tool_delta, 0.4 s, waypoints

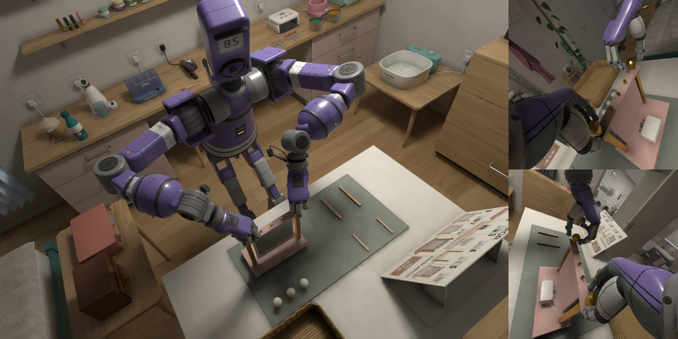R -158 839 449, 0 100 1, 99 0 -14, 31, tips 15 24 125, 23 69 126, 6 70 126, -10 41 66. L 9 840 544, 1 100 1, 4 -1 100, 31, tips 15 -24 125, 23 -69 125, 6 -70 126, -10 -40 66. Base. Camera 1087, -12 75 65, 99 15 0

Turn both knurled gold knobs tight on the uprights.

R500501500500499406501t500500500i500500500m500500500r500500499 L499497500500501406501t500500500i500500500m500501500r500500500 B500500500
